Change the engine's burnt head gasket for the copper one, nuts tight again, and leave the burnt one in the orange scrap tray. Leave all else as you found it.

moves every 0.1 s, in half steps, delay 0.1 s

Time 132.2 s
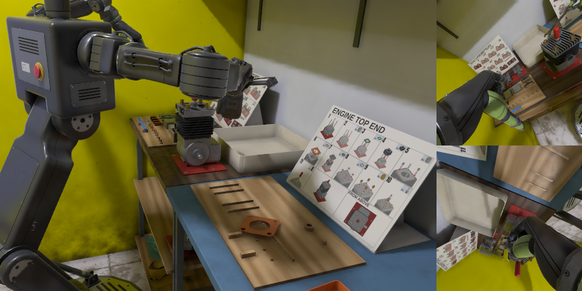C521 R516578547494514599495599485000t516543623i517553625m507545563r490543555l478542551e496536432 L423555613500600500407500464072t515512623i515395624m506456575r490460566l479461560e331524634

hold
hold
hold
hold
hold
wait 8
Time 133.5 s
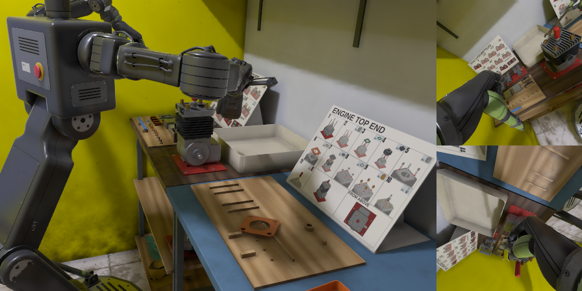C521 R516578547494514599495599485000t516543623i517553625m507545563r490543555l478542551e496536432 L423555613500600500407500464072t515512623i515395624m506456575r490460566l479461560e331524634

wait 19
Rt505533481
hold
hold
hold
hold
hold
hold
hold
hold
hold
hold
hold
hold
R494504503
R491510505499502501500
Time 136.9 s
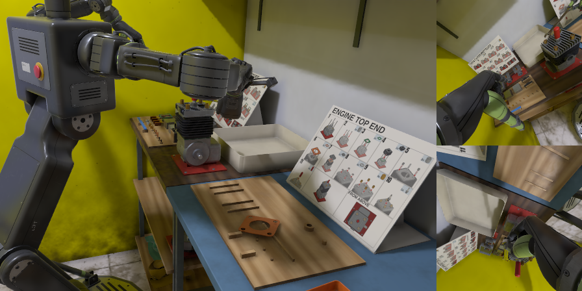C521 R516578547494514599495599485000t516543623i517553625m507545563r490543555l478542551e496536432 L423555613500600500407500464072t515512623i515395624m506456575r490460566l479461560e331524634

R488510505
R487506506
R485502508
R485500508
R485498508
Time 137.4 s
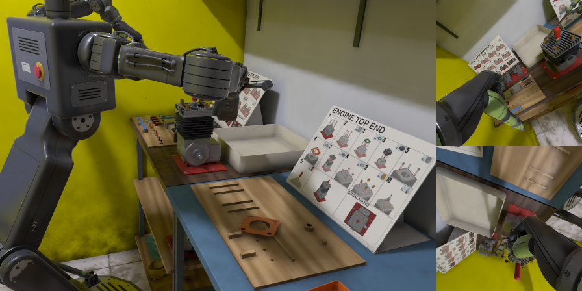C521 R513580549495515599494599484000t516544623i517553625m507545563r490543555l478542551e498536434 L423555613500600500407500464072t515512623i515395624m506456575r490460566l479461560e331524634

R487498509
R491498505
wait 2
R497498500
hold
R499498501500498500500
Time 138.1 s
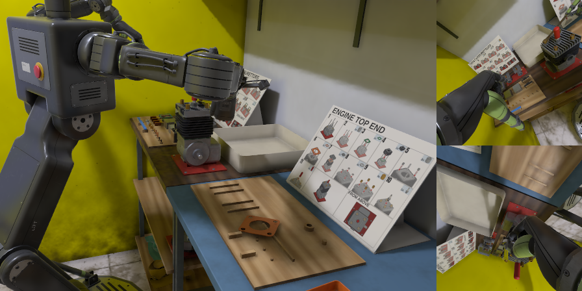C521 R511581550495515599494599484000t516544623i517553625m507545563r490543555l478542551e498536434 L423555613500600500407500464072t515512623i515395624m506456575r490460566l479461560e331524634

R505498506500488500500
R514498509500476500500
R523498517499460501500
R530498524499450501500
R530496527499444501500e546508572
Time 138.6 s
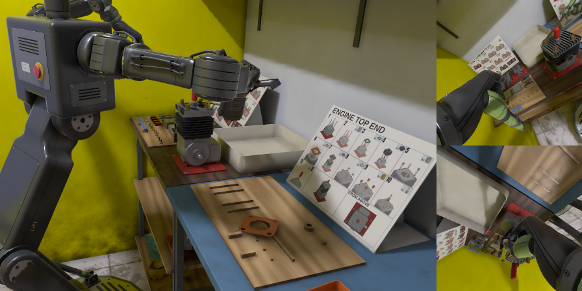C521 R516581554468516593498598482000t516544623i517553625m507545563r490543555l478542551e504539443 L423555613500600500407500464072t515512623i515395624m506456575r490460566l479461560e331524634

R528496528499444501500
R527494532500444500500
R524498532500444500500
R522498534499444501500
R521496535499446501500
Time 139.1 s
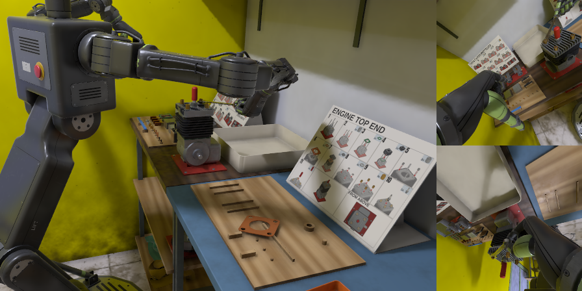C521 R522580562424516563506598483000t515545623i517553625m507545563r490543555l478542551e515542470 L423555613500600500407500464072t515512623i515395624m506456575r490460566l479461560e331524634

R518496535500456500500
R515498532499470499500
R510498529501484499500
R509498527501492499500
R505498523
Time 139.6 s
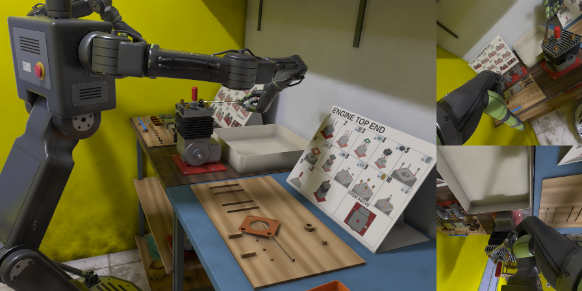C521 R526580570411516542511598485000t514545622i517553625m507545563r490543555l478542551e516543495 L423555613500600500407500464072t515512623i515395624m506456575r490460566l479461560e331524634

R504498516501498499500
R499498501500502500500
R496498490500508500500t508531482
R506498489
R517494492
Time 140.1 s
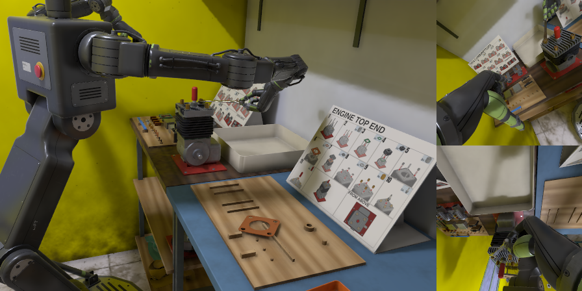C521 R528580571412517545511598485000t514545622i517554625m507545563r490543555l478542551e516543495 L423555613500600500407500464072t515512623i515395624m506456575r490460566l479461560e331524634

R521482497500502500500
R521470497500504500500
R519458480500512500500
R515454454500522500500e508476425
R503464427500530500500
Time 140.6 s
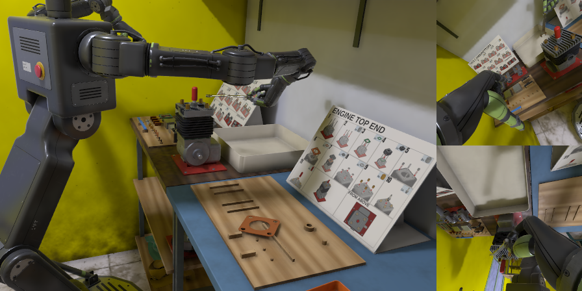C521 R534572567417517553510598484000t514545623i517554625m507545563r490543555l478542551e517539490 L423555614500600500407499464072t515512623i515395624m506456575r490460566l479461560e331524634

R492476408500536500500
R482484397500538500500
R477490394500538500500
R471494397500538500500
R465496402500536500500
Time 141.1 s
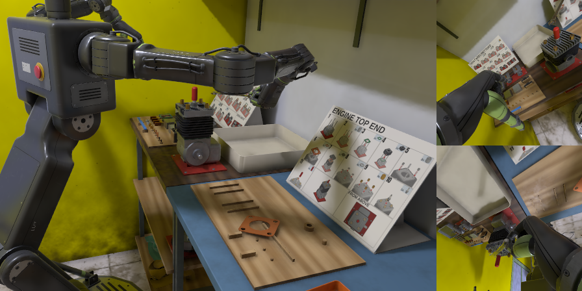C521 R531569540441517579503598481000t514545622i517554625m507545563r490543555l478542551e508537448 L423555613500600500407500464072t515512623i515395624m506456575r490460566l479461560e331524634

R450502421500528500500
R435512443500518500500
R424518461501512501500t509531482
R421520472501510501500
R430518480501506501500
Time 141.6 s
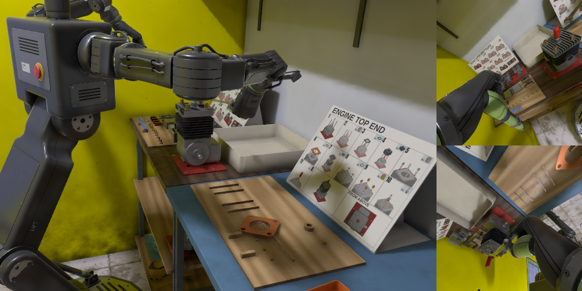C521 R514573526457517589499598481000t515545623i517553625m507545563r490543555l478542551e489534425 L423555613500600500407500464072t515512623i515395624m506456575r490460566l479461560e331525634

R444516483501504501500
R465508488e475502479
R486500497500500500500
hold
hold
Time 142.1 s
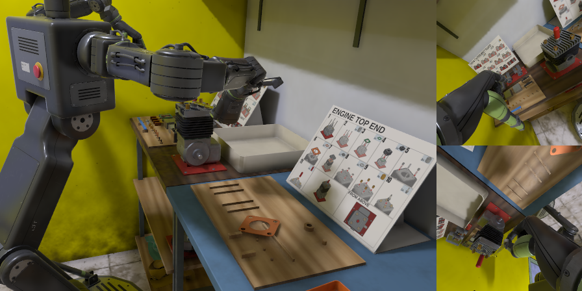C521 R506575523459516590499598482000t515545623i517553625m507545563r490543555l478542551e484534421 L423555613500600500407500464072t515512623i515395624m506456575r490460566l479461560e331524634

hold
hold
hold
hold
hold
R497498500
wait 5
Rt510530482
hold
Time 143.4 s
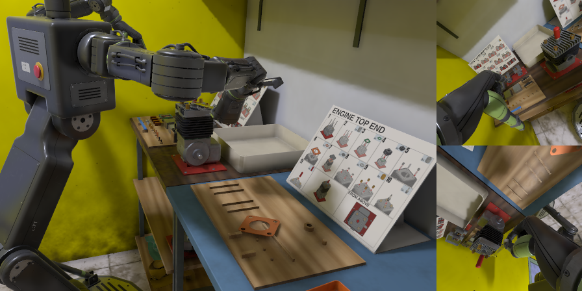C521 R506576524459516590498598482000t515545623i517553625m507545563r490543555l478542551e484534421 L423555613500600500407500464072t515512623i515395624m506456575r490460566l479461560e331524634

hold
hold
hold
hold
hold
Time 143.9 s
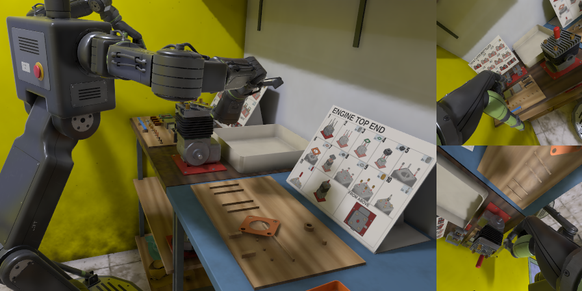C521 R506575524459516590498598482000t516545623i517553625m507545563r490543555l478542551e484534421 L423555613500600500407500464072t515512623i515395624m506456575r490460566l479461560e331524634

hold
hold
hold
hold
hold
hold
hold
hold
hold
hold
hold
hold
hold
hold
hold
Rt508530483i505473486
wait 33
Rt508529484i506472485
hold
hold
hold
hold
hold
hold
hold
hold
R496508501501504499500
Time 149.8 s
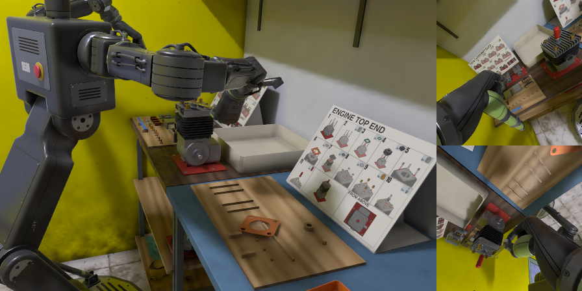C521 R506575524459516590499598482000t516545623i516553625m507545563r490543555l478542551e484534421 L423555613500600500407500464072t515512623i515395624m506456575r490460566l479461560e331524634

R494516503503508497500
R494512503
hold
hold
hold
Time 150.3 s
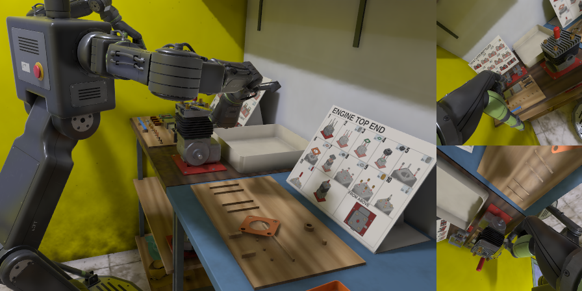C521 R506578524463516591499599483000t516545623i516553625m507545563r490543555l478542551e483534421 L423555613500600500407500464072t515512623i515395624m506456575r490460566l479461560e331524634

hold
hold
hold
hold
hold
hold
hold
hold
hold
hold
hold
hold
hold
hold
hold
hold
Rt507529484i506472485
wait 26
R494504503503500494500
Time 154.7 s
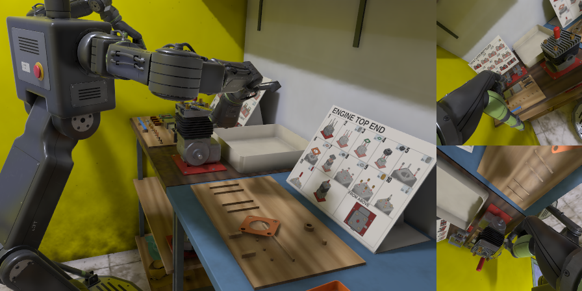C521 R506578524462516591499599483000t516545623i516553625m507545563r490543555l478542551e483534421 L423555613500600500407500464072t515512623i515395624m506456575r490460566l479461560e331524634

R488510508505500490500
R485508511
R484502512
R484500512
R481500515t506528485
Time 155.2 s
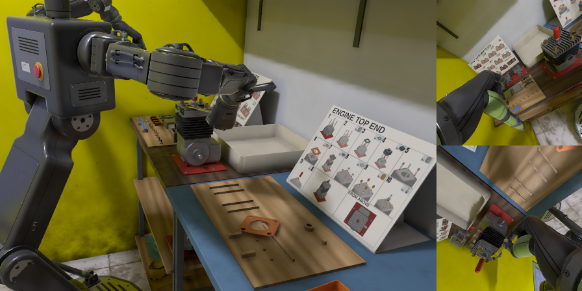C521 R504580526463515592503599485000t516545623i517553625m507545563r490543555l478542551e483533420 L423555613499600500407500464072t515512623i515395624m506456575r490460566l479461560e331524634

R481498515
hold
hold
hold
Rt503528485i506470483
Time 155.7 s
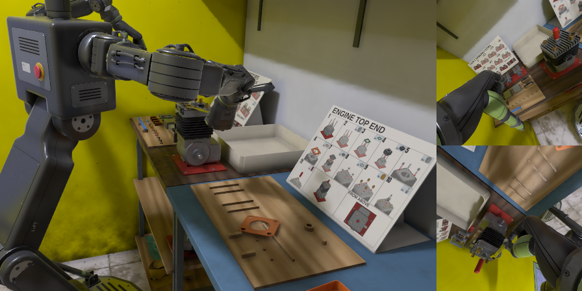C521 R503580526464516592503599485000t516545623i517553625m507545563r490543555l478542551e482533420 L423554613499600500407500464072t515512623i515395624m506456575r490460566l479461560e331525633

R485498516501498501500
hold
hold
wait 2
R491496511
R498494504
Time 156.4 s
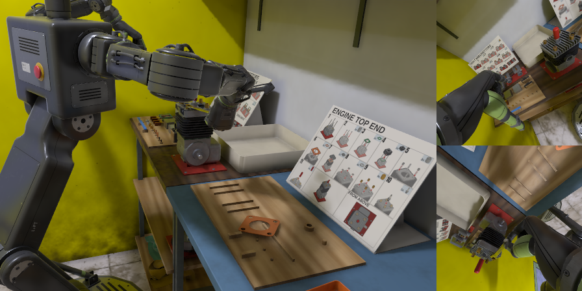C521 R503580526464515592503599485000t516545623i517553625m507545563r490543555l478542551e482533420 L423554613499600500407500464072t515512623i515395624m506456575r490460566l479461560e330525633

R507494499
R512494492
R510496491
hold
hold
